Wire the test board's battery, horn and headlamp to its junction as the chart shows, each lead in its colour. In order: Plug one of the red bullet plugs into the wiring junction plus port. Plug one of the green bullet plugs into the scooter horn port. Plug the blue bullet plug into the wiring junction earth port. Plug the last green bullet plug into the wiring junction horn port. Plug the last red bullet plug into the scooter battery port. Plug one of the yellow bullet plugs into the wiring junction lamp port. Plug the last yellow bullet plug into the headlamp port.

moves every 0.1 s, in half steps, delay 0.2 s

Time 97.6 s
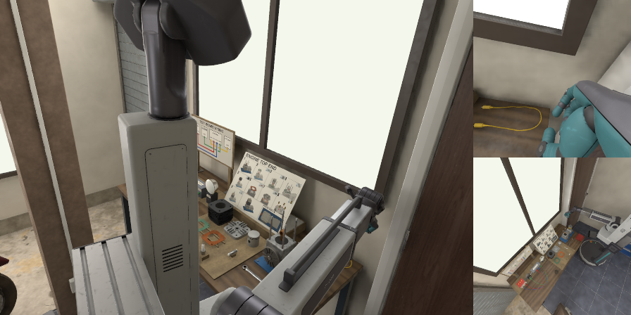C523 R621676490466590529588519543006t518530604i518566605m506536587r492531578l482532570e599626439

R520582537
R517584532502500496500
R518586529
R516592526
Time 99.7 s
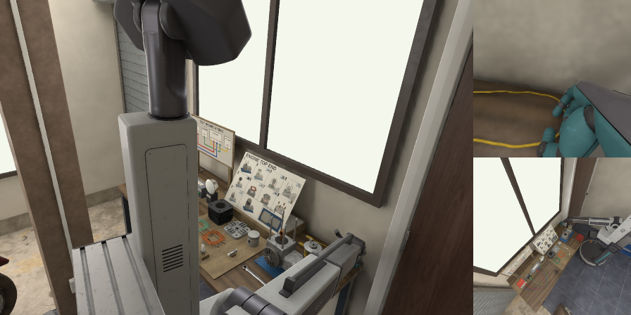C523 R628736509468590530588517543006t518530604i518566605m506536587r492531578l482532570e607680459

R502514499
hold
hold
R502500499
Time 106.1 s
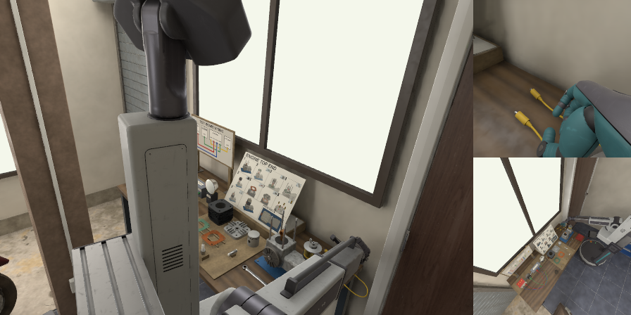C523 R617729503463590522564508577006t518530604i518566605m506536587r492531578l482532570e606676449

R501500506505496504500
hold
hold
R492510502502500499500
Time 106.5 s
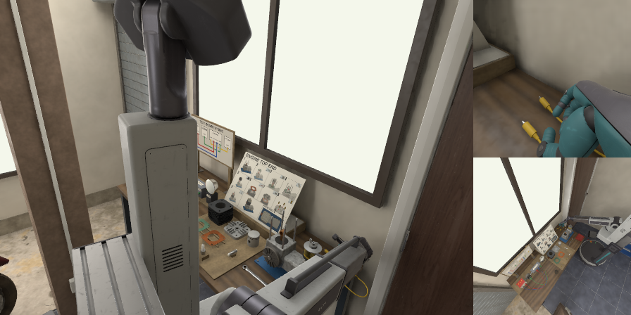C523 R616730509455586523554506584006t518530604i518566605m506536587r492531578l482532570e611679453

R482520509505500497500
R469528514509502495500
R466532514509502495500
R470534512507500496500
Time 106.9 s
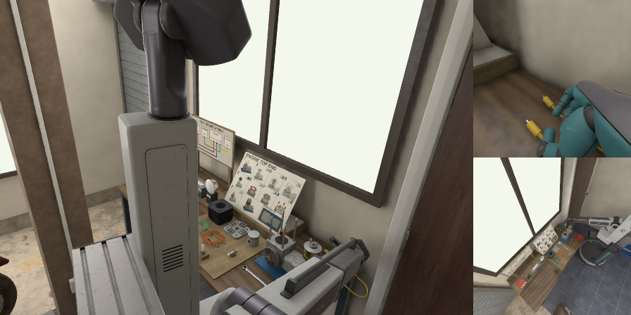C523 R613732510457586525555503584006t518530604i518566605m506536587r492531578l482532570e609681453

R480532510505500497500
R491530505
R497524502
R500516500
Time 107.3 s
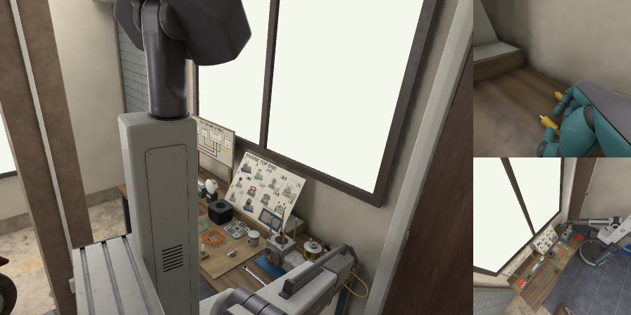C523 R607740513459587529555498583006t518530604i518566605m506536587r492531578l482532570e602688454

R500508500
hold
R502502499
Ri500499500
hold
Rt499501500
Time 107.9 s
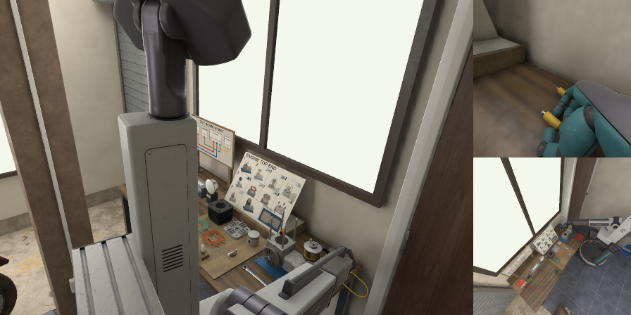C523 R607742513459587529555498583006t518530604i518565605m506536587r492531578l482532570e602692455

R502500499t500505500i501496500
hold
Ri501495499
R500498500t500499500i500499500
Rt500500499i500498499m500500499r500500499l501500500
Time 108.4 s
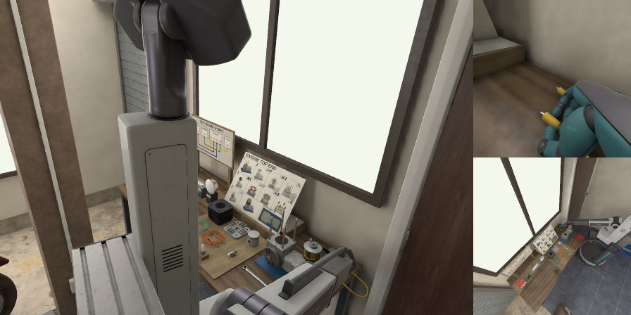C523 R607742513459587529555498583001t518534604i519562605m506536587r492531578l482532570e602692454

R502500499t500503498i500496498m500499496r500499496l501499497
Rt500503498m500498496l502499496
Rt500502500m500498496r500499496
Rt500502500m500498496r500499496l501499496
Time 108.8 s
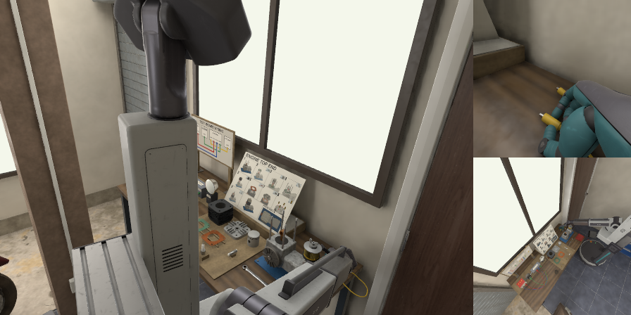C523 R607742513459587529555498583000t518533603i519561604m506536585r492531577l482532569e602692455

R502498499m500498496r500499496
R502490499m500499496r500499496
R502478499r500499496l501501498
R502460499
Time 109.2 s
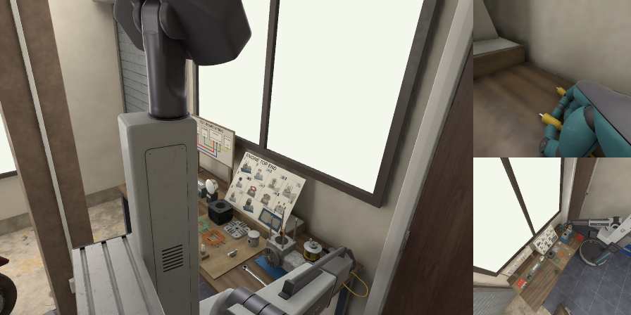C523 R607742513459587529555498583000t518535604i519560604m507533580r492530573l483530564e602692454

R502450499
R502464499
R500486500
hold
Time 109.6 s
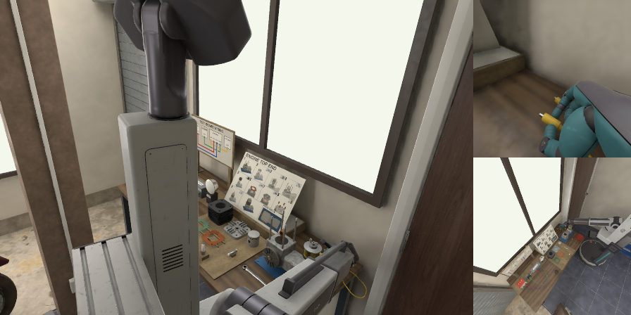C523 R607734513459587529555498583000t518535604i519560604m507533578r492529570l483531562e601685454

hold
R503482501t500503498i501496498m500500499r500501498l500500501
R502460503t500505497i501494497m500500497r500500497l500500499
R501438506497500499500m500499496r500500496l500500498
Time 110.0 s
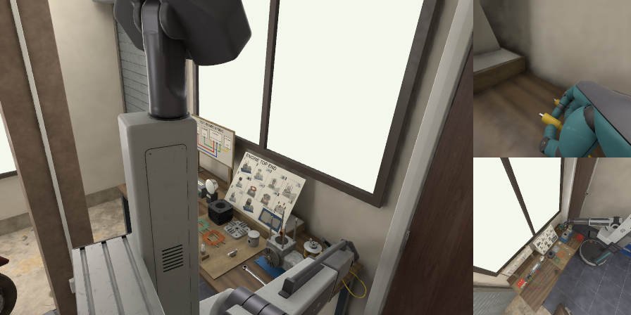C523 R607733513459587529555498583000t518535604i519560604m507533578r492529570l483531562e601684454

R499426510t501505498i501493497m500499496r500499496l501500497
R499416510497500499500m500499496r500500496
R500410512497502499500t501507497i501492496m500500497l501500498
R498402513t501508496i502491495m500500497r499500497
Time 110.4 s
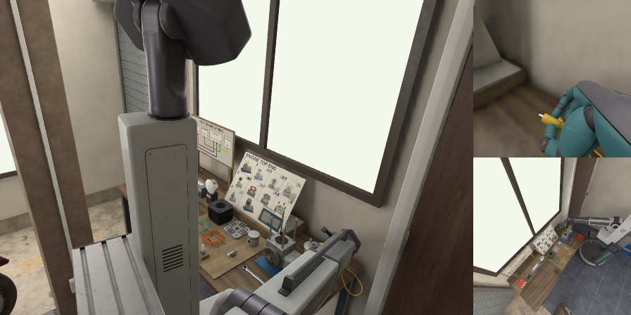C523 R607720515460587528555499583000t518536603i519560604m507532573r492529566l483531559e601673456

R498396515498502501500t501510495i502490494
R496392516498502501500t501511494i502489493
R494392518500504500500t502512493i503488492
R494390518i503487492
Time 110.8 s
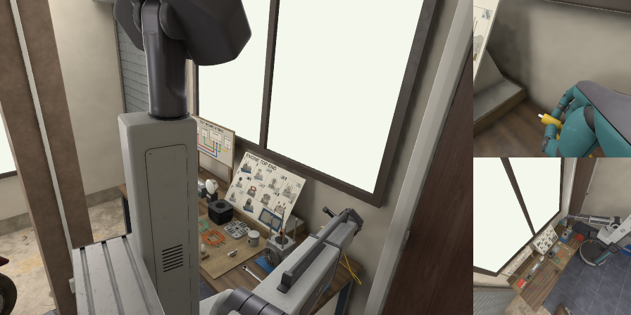C523 R606699518460588527556500583000t517536603i519559604m507532570r492529564l483531557e599655458

R495388519501504502500t502512493
R497388518
R497388518500502500500
R496390516500504500500
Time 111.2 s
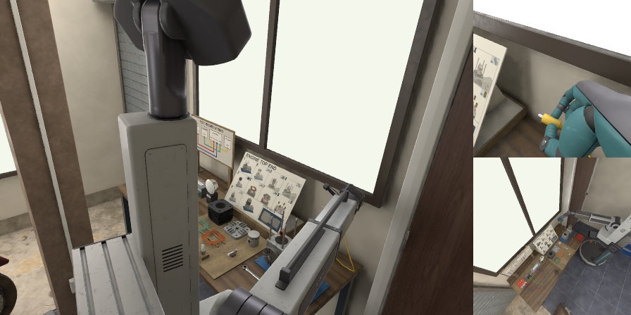C523 R604675522461588528559500581000t518536603i519559604m507532570r492529564l483531557e597636461

R494390518
R496390516501504502500
R497390514501506502500
R497390507500510500500
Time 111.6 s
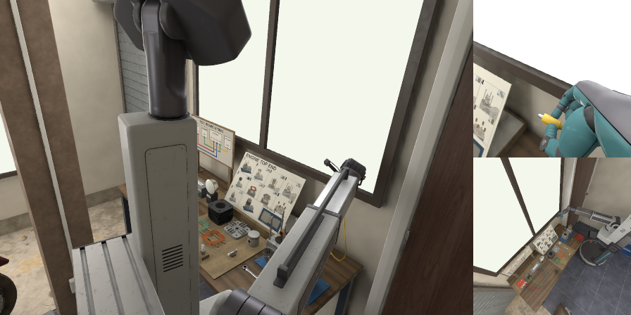C523 R603652526462588529561500579000t518536603i519559604m507532570r492529564l483531557e596615465

R497388502500514500500
R496388498502518499500
R496388493502520499500
R496388486500524500500
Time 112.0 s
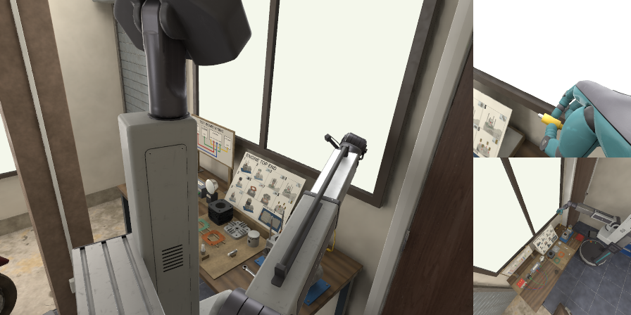C523 R602628527465588532567500574000t518536603i519559604m507532570r492529564l483531557e593595467

R497388483501526502500
R496390482501528502500
R496390479500528500500
R499392475500532500500
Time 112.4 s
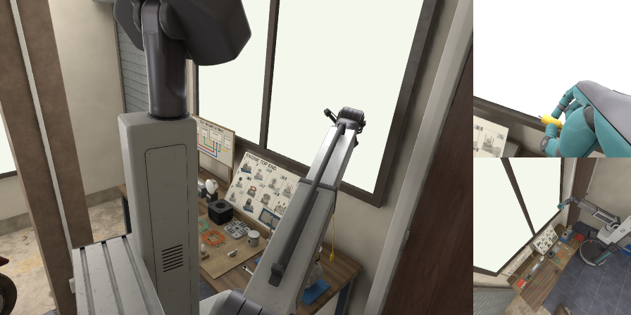C523 R601608525470588537578500563000t518536603i519559604m507532570r492529564l483531557e586575466

R499394468500534500500
R498404459500538500500
R501414452500540500500
R503426447497540499500
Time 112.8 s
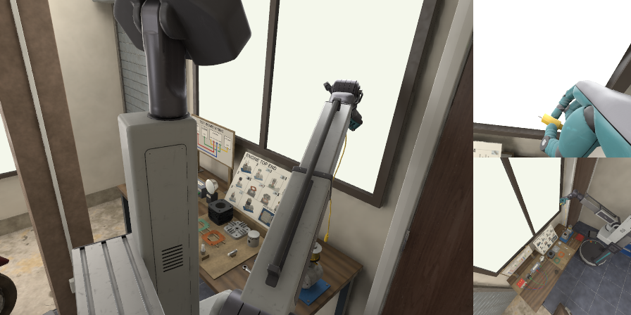C523 R600585520479588544590500543000t518536603i519559604m507532570r492529564l483531557e579555463

R504438441497540499500
R506448438500542500500
R506454438500542500500
R506458438498542501500
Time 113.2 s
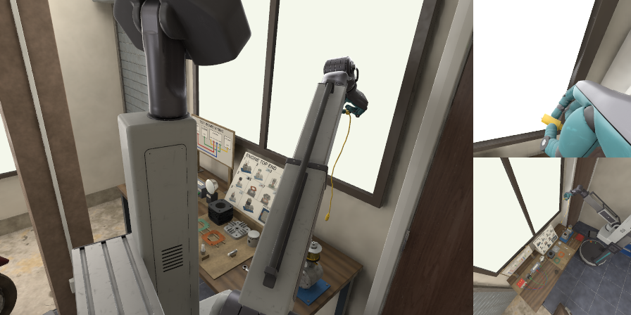C523 R601567507495588548599500511000t517536603i519559604m507532570r492529564l483531557e570541459

R508460436497542499500
R507462435497542499500
R506462438498540501500
R506470452498530501500
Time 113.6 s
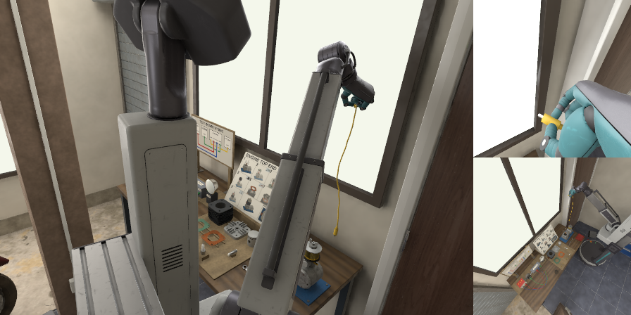C523 R602558494510587547598500480000t517536603i519559604m507532570r492529564l483531557e564533455

R508480467498522501500
R507492484497512499500
Rt502511494i502490494
Rt502507496i501493497r500500498
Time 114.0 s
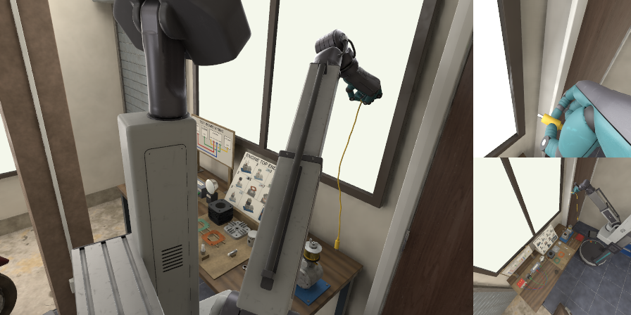C523 R603552485519588545592501461000t517536603i519559604m507532570r492529564l483531557e561527453

Rt502505497i501495498
R503500498
Ri501494496
hold
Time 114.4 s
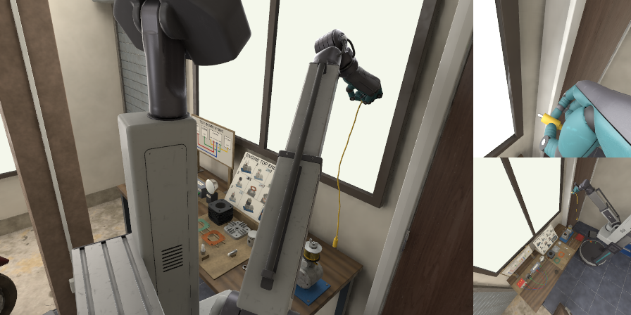C523 R603552485519588544592500460000t518536603i519560605m507532570r492528564l483531557e561526453

hold
hold
hold
hold
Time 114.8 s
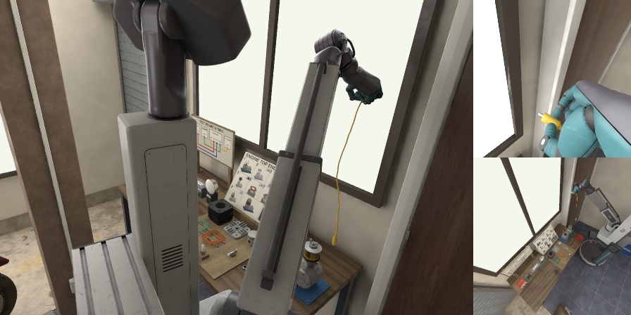C523 R603552485519588544592500460000t519536603i519560605m507532570r492528564l483531557e561526453

hold
hold
hold
hold
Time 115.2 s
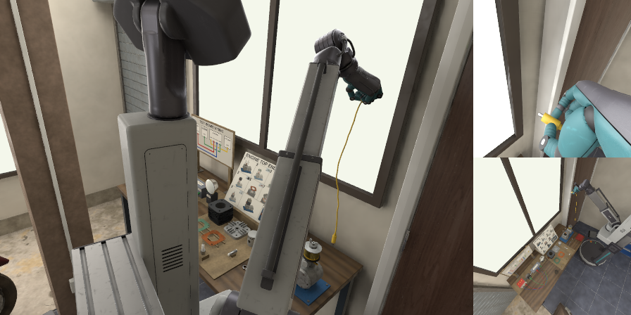C523 R603552485519588544592500460000t519536603i519560605m507532570r492528564l483531557e561526453

hold
hold
hold
hold
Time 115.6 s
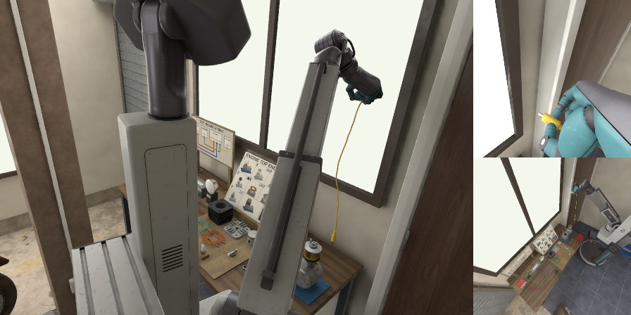C523 R603552485519588544592500460000t519536603i519560605m507532570r492528564l483531557e561526453

hold
hold
hold
hold
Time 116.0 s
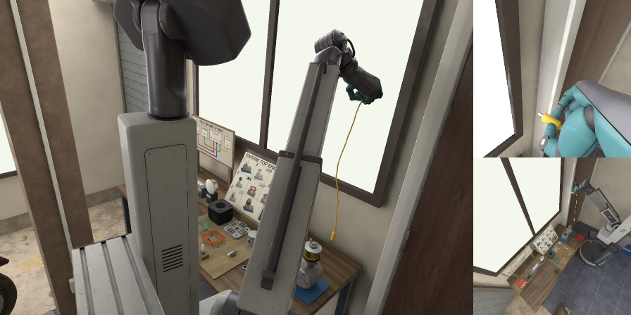C523 R603552485519588544592500460000t519536603i519560605m507532570r492528564l483531557e561526453

hold
hold
hold
hold
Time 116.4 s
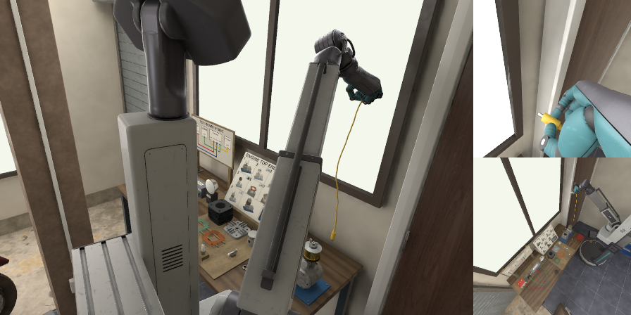C523 R603552485519588544592500460000t519536603i519560605m507532570r492528564l483531557e561526453

hold
Rt500504498i501493496
hold
hold
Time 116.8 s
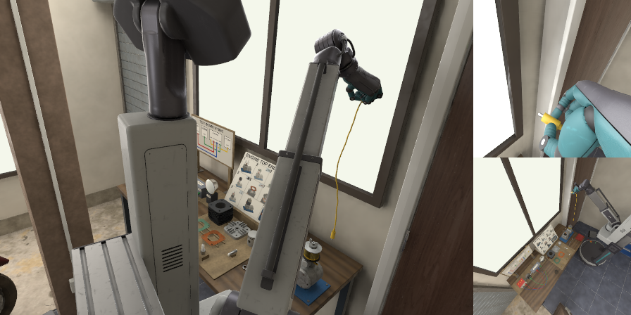C523 R603552485519588544592500460000t519536603i519560605m507532570r492528564l483531557e561526453

hold
hold
hold
hold
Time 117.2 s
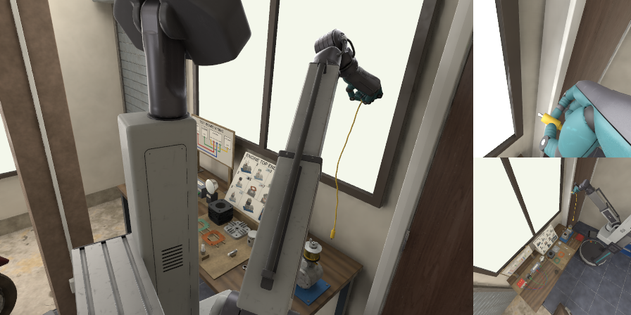C523 R603552485519588544592500460000t518536603i519560605m507532570r492528564l483531557e561526453

hold
hold
hold
hold
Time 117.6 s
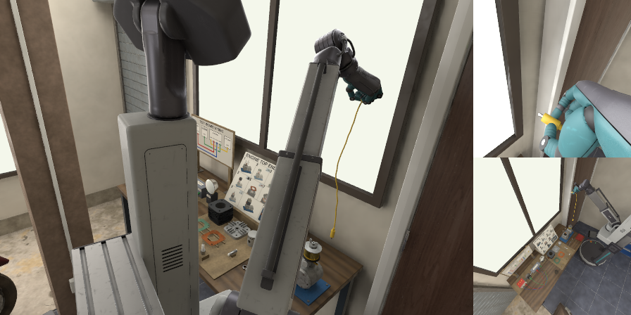C523 R603552485519588544592500460000t518536603i519560605m507532570r492528564l483531557e561526453

B499501500
B497505500
B493512500
B488519500
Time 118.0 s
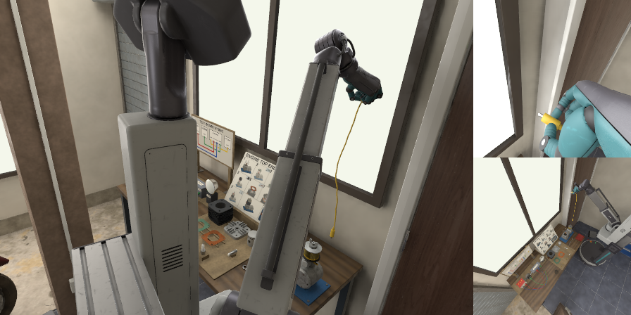C523 R603552485519588544592500460000t518536603i519560605m507532570r492528564l483531557e561526453

B484526500
B480532500
B477537499
B474540499
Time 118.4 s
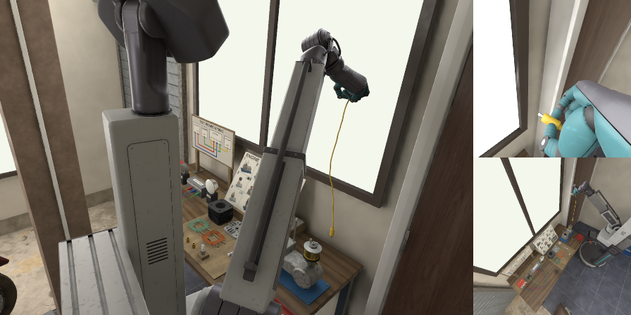C523 R593552490519588544592500460000t518536603i519560605m507532570r492528564l483531557e553526457

B473543500
B473544501
B474544501
B474543501
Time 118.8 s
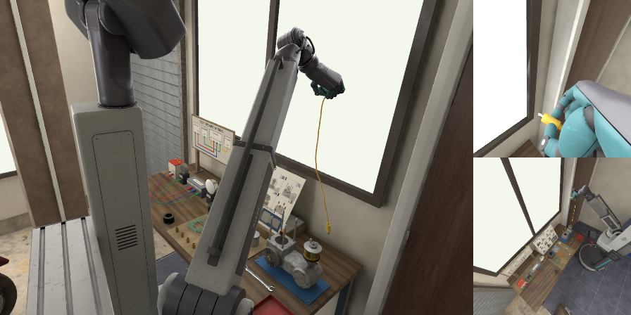C523 R576551498519588544592500460000t518536603i519560605m507532570r492528564l483531557e537526466

B476541500
B478536499
B481530500
B485524500
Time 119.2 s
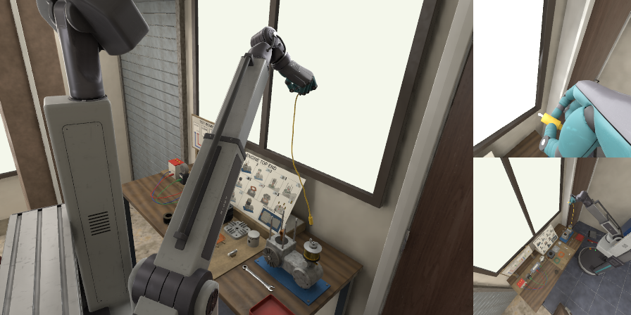C523 R559552510519588543592500460000t518536603i519560605m507532570r492528564l483531557e518527477

B489517500
B493510500
B497504500
B499504500
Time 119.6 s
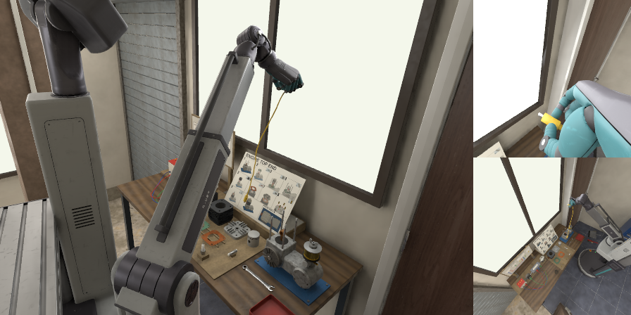C523 R548552514519588544592500460000t518536603i519560605m507532570r492528564l483531557e507526482

B499509500
B497514500
B496519500
B496525500
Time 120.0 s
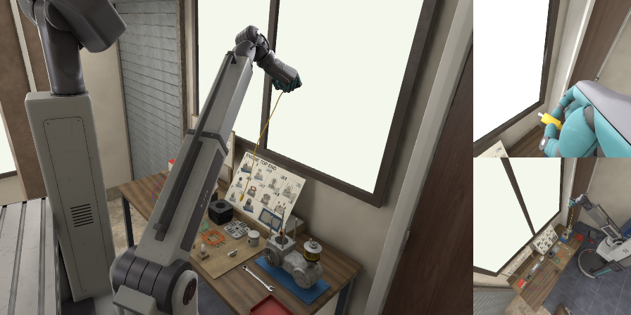C523 R547552516519588544592500460000t518536603i519560605m507532570r492528564l483531557e505527485

B495530500
B494534500
B493538500
B493542500
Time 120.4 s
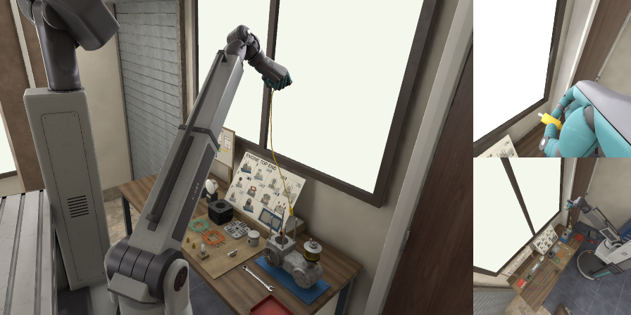C523 R539551525519588544592500460000t518536603i519560605m507532570r492528564l483531557e497526492

B493546500
B492550500
B491552500
B490554500
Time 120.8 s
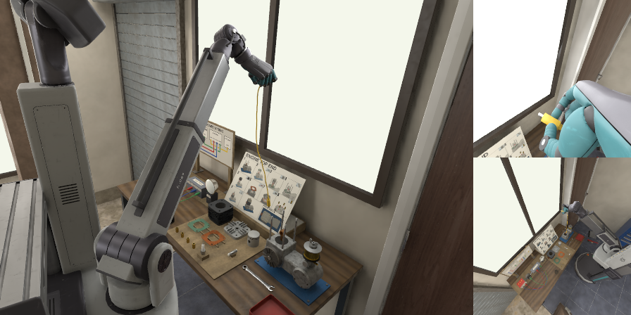C523 R527552540519588544592500460000t518536603i519560605m507532570r492528564l483531557e487526506

B490556500
B490558500
B490559500
B490559500
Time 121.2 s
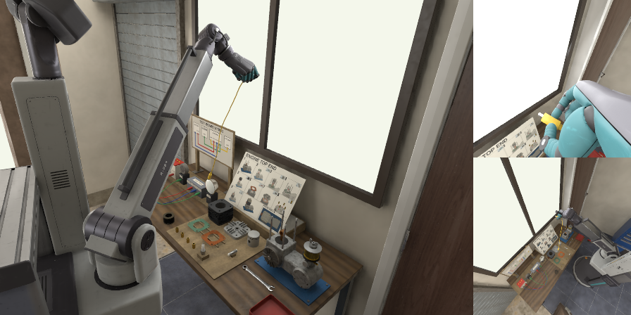C523 R512552558519588544592500460000t518536603i519560605m507532570r492528564l483531557e472526524

B490560500
R505500497 B490559500
B490558500
B490556500
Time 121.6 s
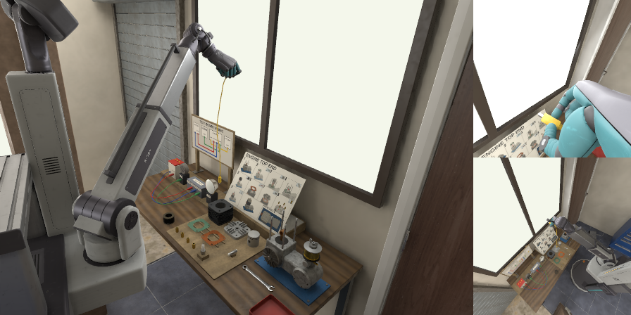C523 R495552578519588544592500460000t518536603i519560605m507532570r492528564l483531557e456526543

B490554500
B491552500
Ri502492495 B492549500
B492545500
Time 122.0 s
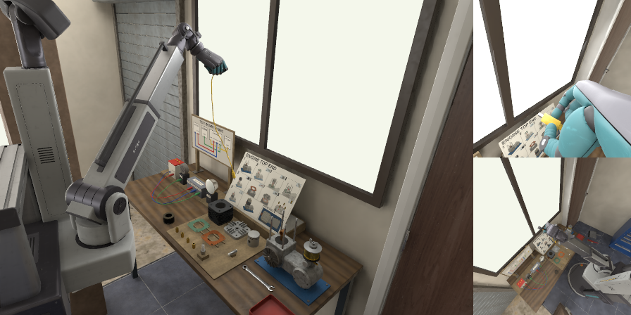C523 R480552596519588544592500460000t518536603i519560605m507532570r492528564l483531557e440526562

B493540500
B494537500
B495533500
B495528500
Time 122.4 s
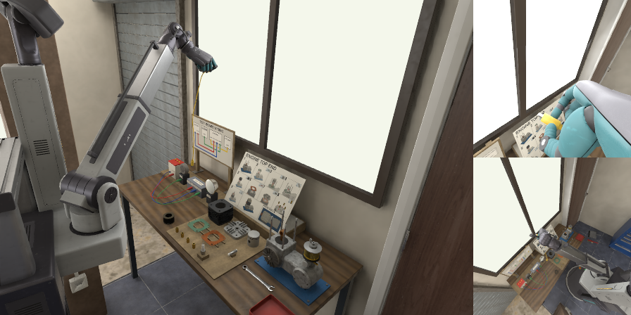C523 R468552610519588544592500460000t518536603i519560604m507532570r492528564l483531557e428526577

B496523500
B497518500
B498512500
B499506500
